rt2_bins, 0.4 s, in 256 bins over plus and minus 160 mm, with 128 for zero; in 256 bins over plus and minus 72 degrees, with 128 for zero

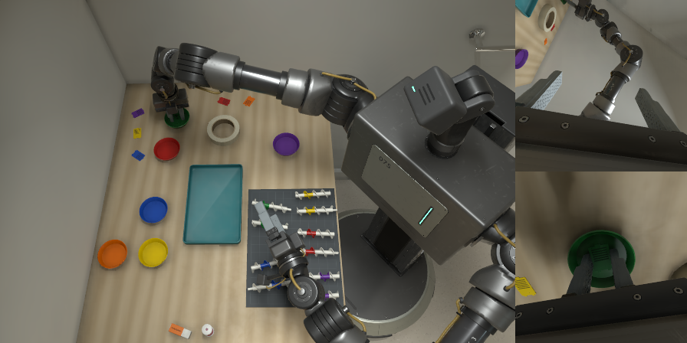R 342 -752 16, 0 0 -100, -88 48 0, 27. L 392 -171 280, -25 -97 0, 28 -8 96, 110. Base. Camera 625 158 1251, -26 -40 -88, -78 62 -5

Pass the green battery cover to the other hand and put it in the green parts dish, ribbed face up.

0 128 128 128 128 128 128 169 128 128 128 128 128 128 1 128 128 128
